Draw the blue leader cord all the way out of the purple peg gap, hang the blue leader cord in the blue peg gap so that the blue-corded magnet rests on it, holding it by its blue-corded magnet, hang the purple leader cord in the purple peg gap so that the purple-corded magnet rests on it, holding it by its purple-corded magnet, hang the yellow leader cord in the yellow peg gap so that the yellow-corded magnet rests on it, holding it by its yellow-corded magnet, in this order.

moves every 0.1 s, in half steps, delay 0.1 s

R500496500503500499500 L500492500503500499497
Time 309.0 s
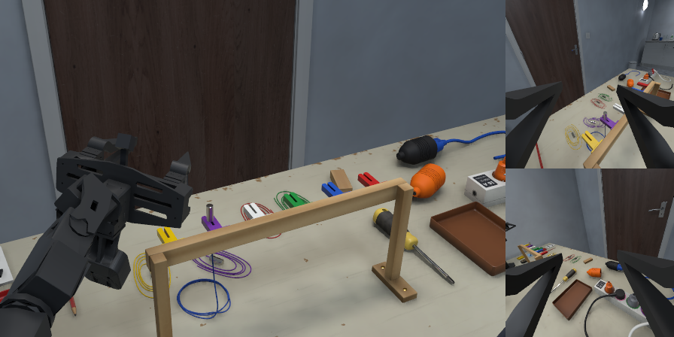C532 R656606500409507541541505591066 L472604425526509596596511473066

L505498504500500500500
L512506512493502501492
L517516521484504506500
L519522526474506510492
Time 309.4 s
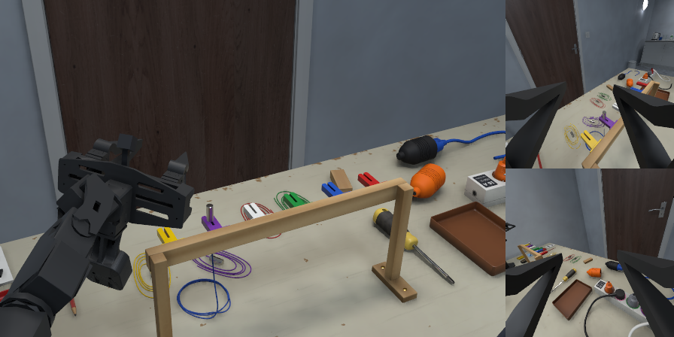C532 R656606500409507541541505591066 L473605426527511596595510472056

L519524526465510515500
L521526527460512517492
L519526526457512518500
L519528526455512518492
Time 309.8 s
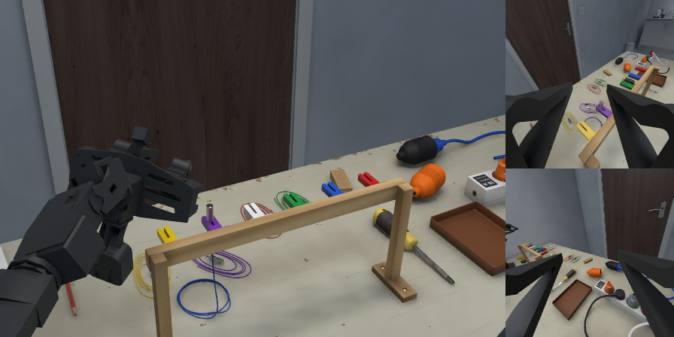C532 R656606500409507541541505591066 L476610429531530590593511465041

L519528526455512518500
L519528526455512518494
L519526526455512518500
L520526524456512516500
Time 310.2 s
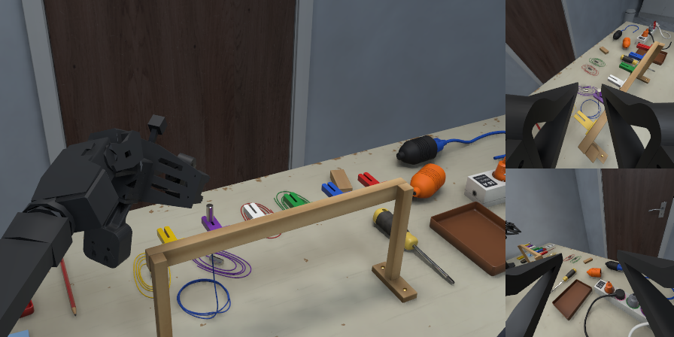C532 R656606500409507541541505591066 L479616432532554578590509457027

L518526523456512516500
L519526521456512516500
L515526520459510515500
L514526517464510513500
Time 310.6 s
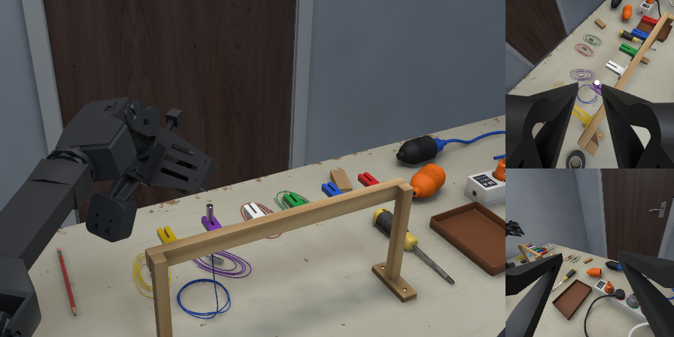C532 R656606500409507541541505591066 L481621435531574560586505450027

L513526515472508510500
L511524514482506507500
L509516510489504506500
L507506509
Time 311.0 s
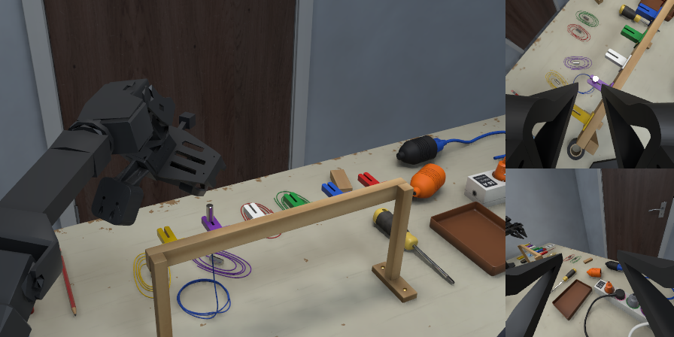C532 R656606500409507541541505591066 L483627437529584546584501446027

hold
hold
L505494504
L510510502501502498500
L516528503500504496500
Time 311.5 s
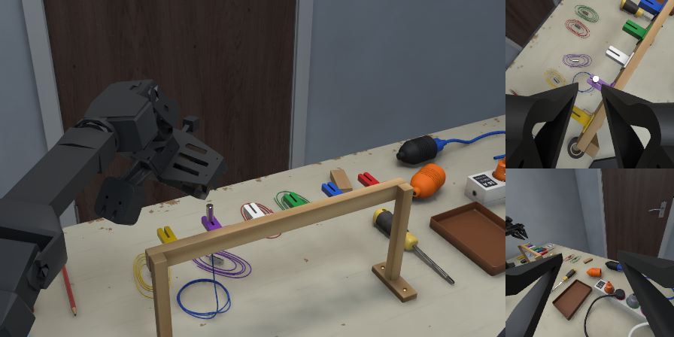C532 R656606500409507541541505591066 L483628437528585544584501445027

L522542505
L523546508500504496500
L520538509
L513532510
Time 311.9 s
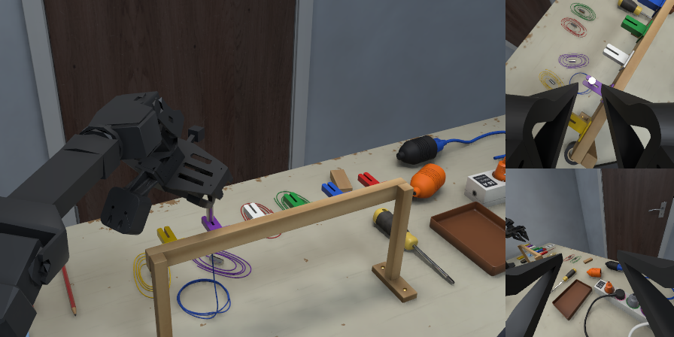C532 R656606500409507541541505591066 L485633438530585544583500444027

L509524508
L508520508
L508514506
L507512505
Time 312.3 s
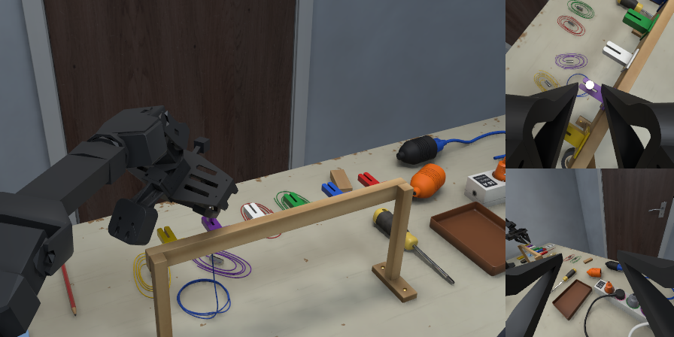C532 R656606500409507541541505591066 L487637439530585544583499444027

hold
hold
hold
L504500502500502500481
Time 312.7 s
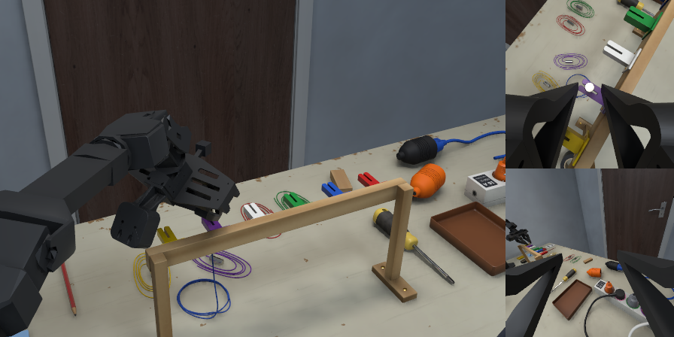C532 R656606500409507541541505591066 L487639440530585544583499444027

hold
hold
hold
L504498500501500498497
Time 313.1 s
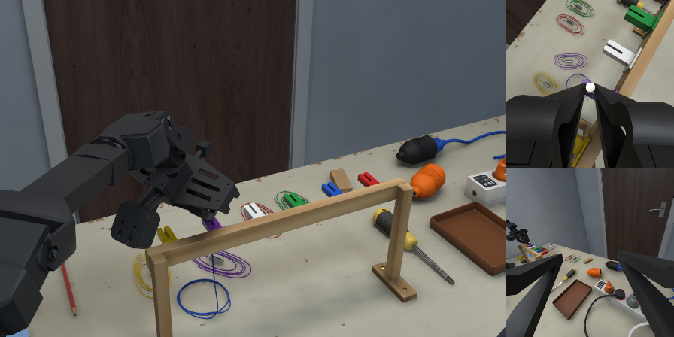C532 R656606500409507541541505591066 L487639440530585543582500443009

hold
hold
L498478510
L491460525503502499500
L481448559503506499500
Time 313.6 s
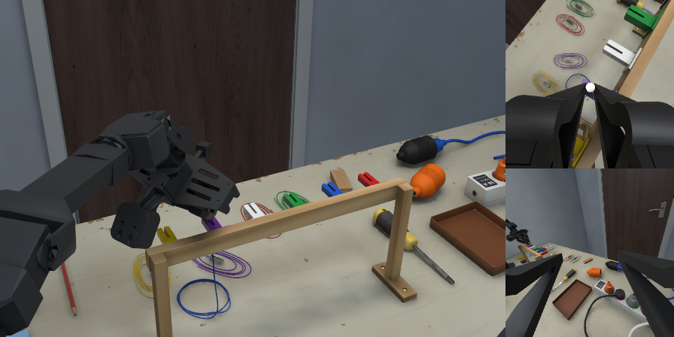C532 R656606500409507541541505591066 L487638440531585543582499443009

L477446588504512500500
L503454593504524500500
L538460582503536499500
L569466567503544499500
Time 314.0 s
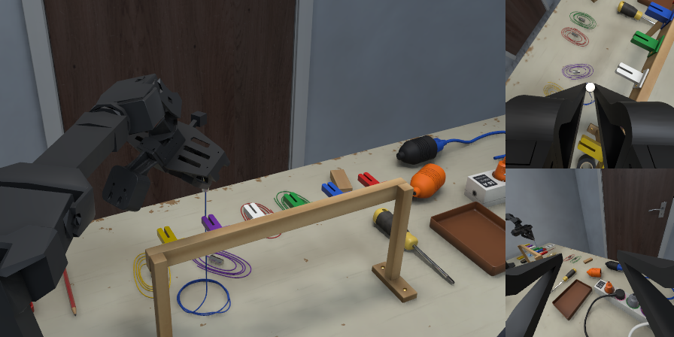C532 R656606500409507541541505591066 L485632451533585541577501436009

L586468557503548499500
L595468548503550499500
L596468544503552497500
L598468540503552497500
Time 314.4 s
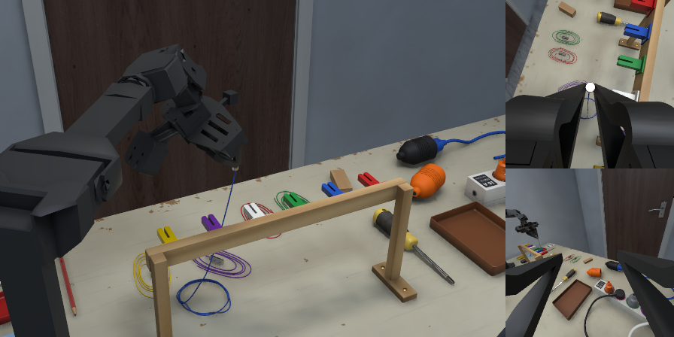C532 R656606500409507541541505591066 L497629459542585532559501419009

L600470541503552497500
L600472541504552500500
L599474539504554500500
L598480536504554500500
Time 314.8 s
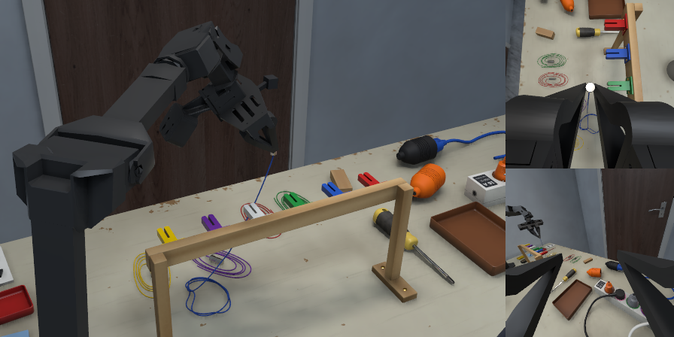C532 R656606500409507541541505591066 L511626466549585520535502406009

L594490530503552499500
L582516518501542498500
L565538506501532498500
L542528494506520496500
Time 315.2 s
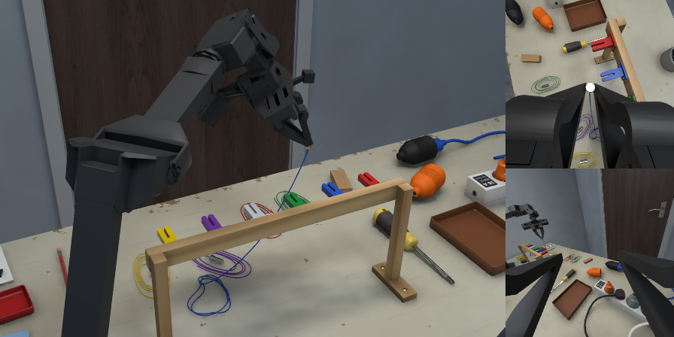C532 R656606500409507541541505591066 L524627470552585507510502400009

L524502489511510494500
L512484488
hold
hold
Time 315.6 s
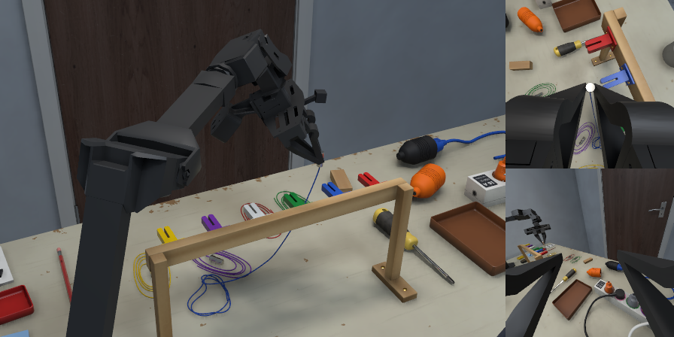C532 R656606500409507541541505591066 L528634470553585504504502400009

hold
hold
hold
hold
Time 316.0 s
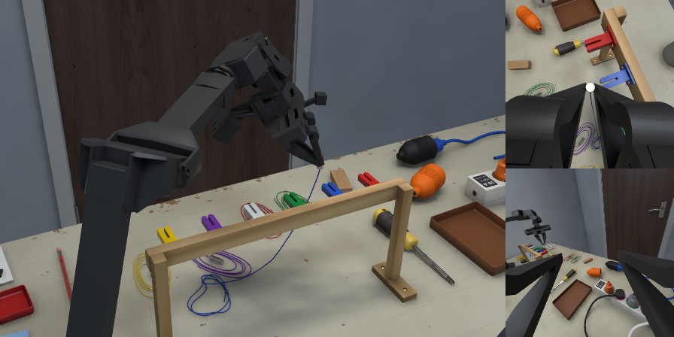C532 R656606500409507541541505591066 L528635470553585504504502400009

hold
hold
L506454487
L508458482
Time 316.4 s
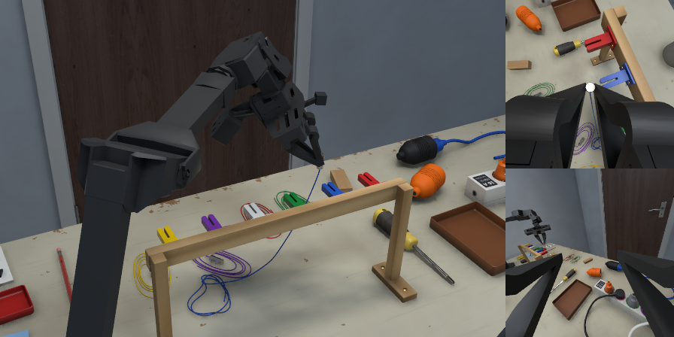C532 R656606500409507541541505591066 L528635469553585504504502400009

L513460475
L515460470509500495500
L515458465
L514456463
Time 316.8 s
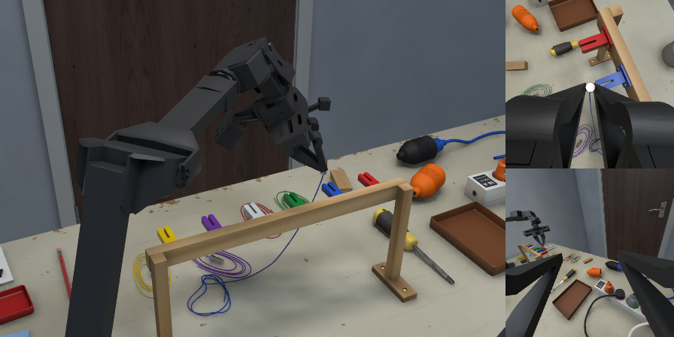C532 R656606500409507541541505591066 L529636467553585503504502400009

L511458464
L510458467
L508462473
L506466481
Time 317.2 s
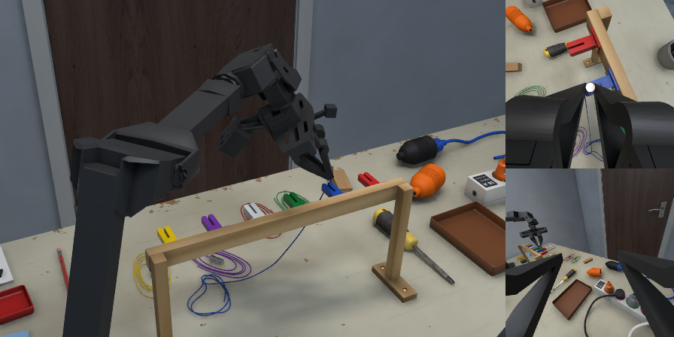C532 R656606500409507541541505591066 L531637463553585503504502400009

L503474488
L501478492509502495500
L501476494
hold
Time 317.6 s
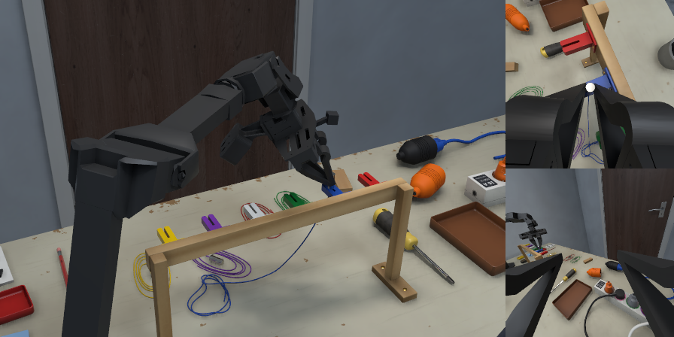C532 R656606500409507541541505591066 L531639462553585504503502400009

L501470494506500496500
hold
hold
hold
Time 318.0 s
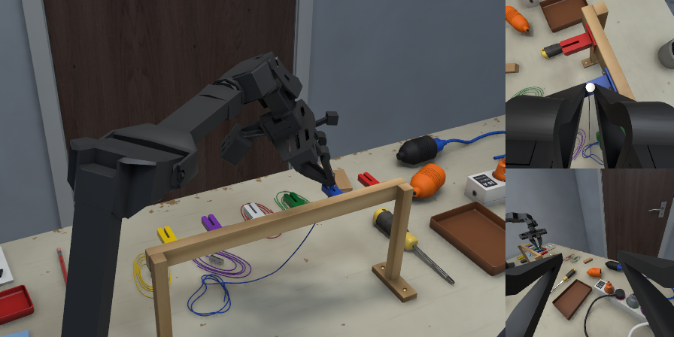C532 R656606500409507541541505591066 L531639462553584504503503400009

hold
hold
hold
L501470494505500498509
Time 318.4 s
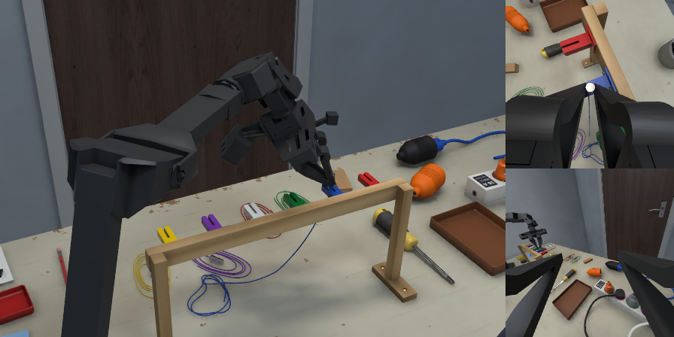C532 R656606500409507541541505591066 L531639462553584504503503400009

hold
hold
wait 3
L491448500506500496500
L476430509508500497500
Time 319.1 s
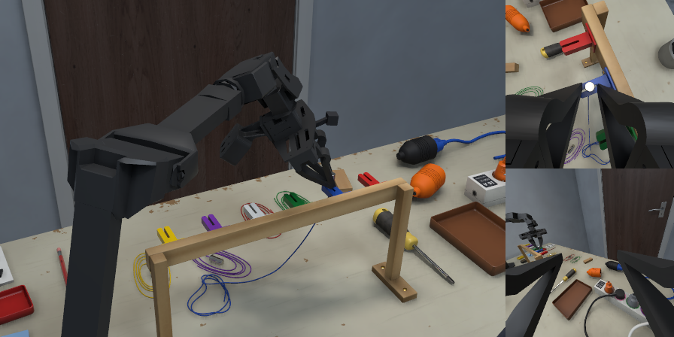C532 R656606500409507541541505591066 L531639462553585504503503400018

L452428529507504503500
L431444544510510511500
L418486543509516524500
L416532533507522534500
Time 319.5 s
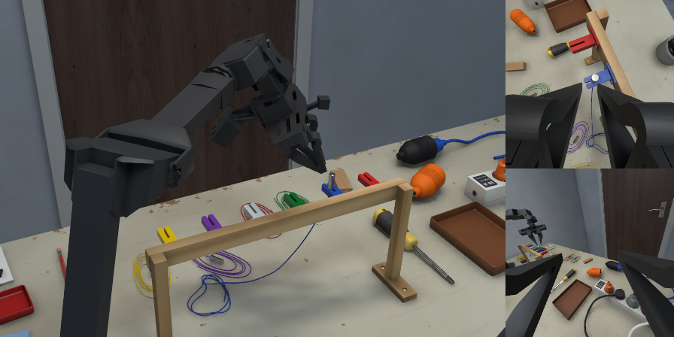C532 R656606500409507541541505591066 L526632464552586504501504400018

L418554523509524539500
L421558516514526539500
L425548511516526539500
L428544506518526538500
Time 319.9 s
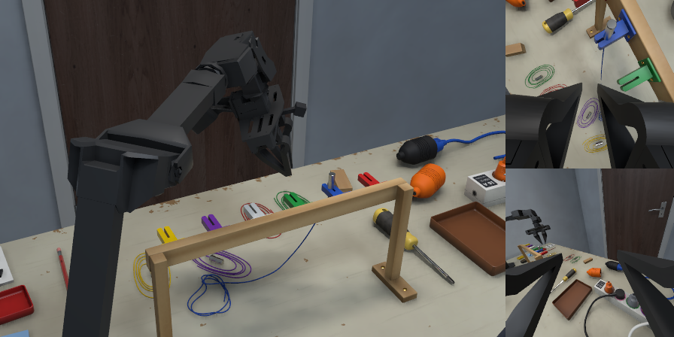C532 R656606500409507541541505591066 L514639468535594503487508401018

L430536505520526539500
L431532503521526537500
L433528504523526538500
L435528504523526538500
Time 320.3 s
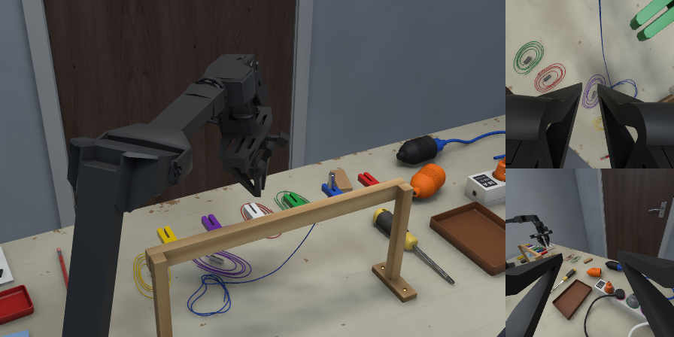C532 R656606500409507541541505591066 L503650469515599505471509405018

L437538503520526539500
L442552503516526538500
L454562502513522534500
L466568503510518528500
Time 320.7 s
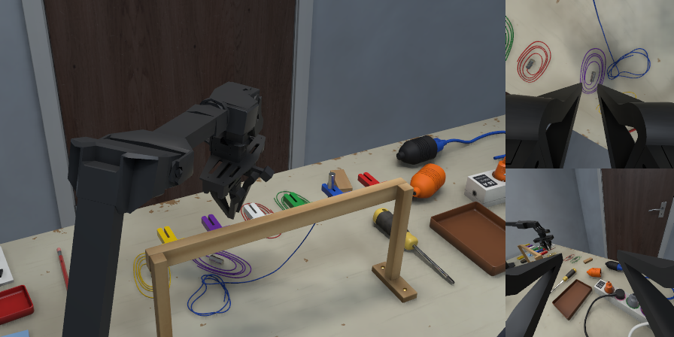C532 R656606500409507541541505591066 L493661470494599510457506410018

L481562503506514520500
L491554500
L497534501
hold
